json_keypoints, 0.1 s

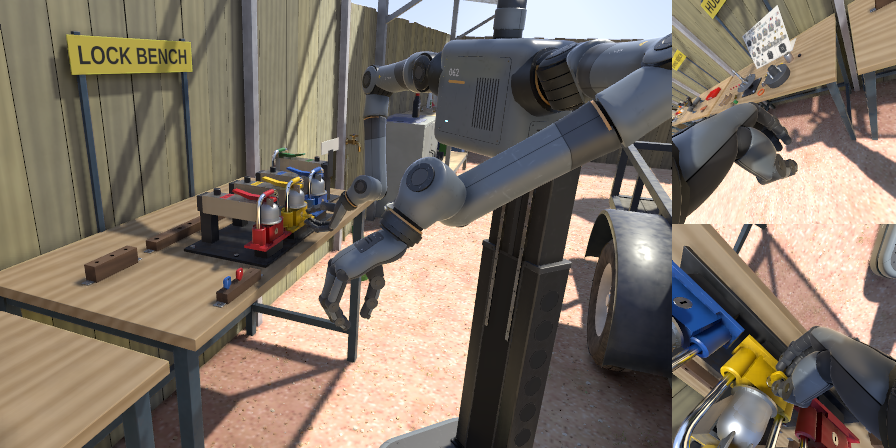R 296 -518 942, 76 -64 -8, -11 0 -99, 14, tips 17 31 123, 25 62 124, 6 61 125, -13 56 121. L 557 298 1071, 0 0 -100, -99 17 0, 24, tips 17 -27 124, 25 -67 125, 6 -67 125, -14 -67 121. Base. Camera 868 881 1437, -41 -85 -33, -91 42 3
{"right": {"points": [204.9, -440.9, 951.9, 298.2, -517.9, 958.7, 294.5, -518.0, 925.3], "thumb": [17.5, 31.2, 122.9], "index": [24.9, 61.9, 124.1], "middle": [5.6, 60.8, 125.0], "ring": [-13.3, 55.5, 121.1]}, "left": {"points": [557.9, 298.3, 1191.0, 535.7, 302.1, 1071.1, 579.2, 294.6, 1070.9], "thumb": [17.0, -26.5, 123.8], "index": [25.4, -67.4, 124.9], "middle": [5.6, -66.8, 124.7], "ring": [-14.4, -67.2, 120.6]}, "base": [0.0, 0.0, 0.000]}

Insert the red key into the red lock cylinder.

{"right": {"points": [201.7, -437.8, 951.8, 296.1, -514.8, 968.4, 290.2, -515.0, 915.3], "thumb": [17.0, 21.3, 123.7], "index": [25.6, 71.5, 124.9], "middle": [5.6, 71.9, 125.0], "ring": [-14.8, 72.1, 121.6]}, "left": {"points": [558.0, 298.3, 1191.0, 535.6, 302.2, 1071.1, 579.4, 294.6, 1070.9], "thumb": [17.0, -26.6, 123.8], "index": [25.8, -68.0, 125.1], "middle": [5.6, -66.9, 124.7], "ring": [-14.7, -67.2, 120.5]}}
